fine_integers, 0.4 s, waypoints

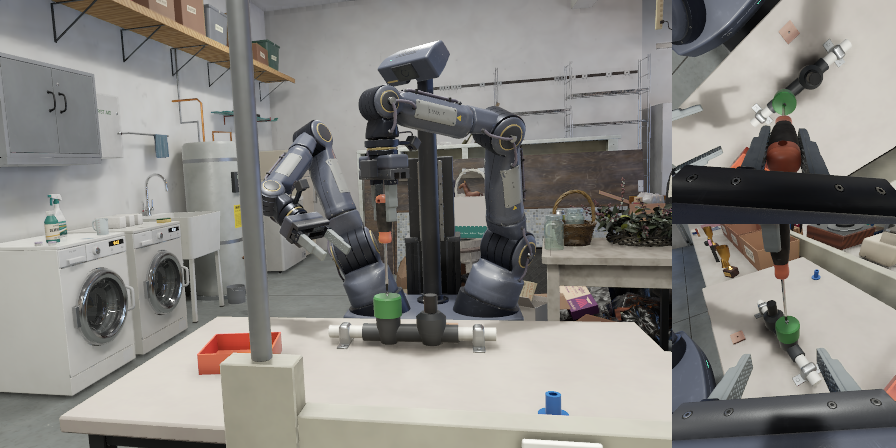R 353 -196 187, 37 76 -53, 90 -44 0, 77. L 421 -67 270, -1 0 -100, 72 69 -1, 32. Base. Camera 1521 81 373, -97 -22 -10, -22 97 -5
35310,-19568,18740,-20176,-12542,-11143,7676,42130,-6713,27049,-12326,-28805,35,3196,0,0,0

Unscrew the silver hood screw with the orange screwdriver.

35324,-19548,18759,-20175,-12548,-11143,7676,42420,-6637,27043,-23134,-21166,29,2376,7,-5,-5
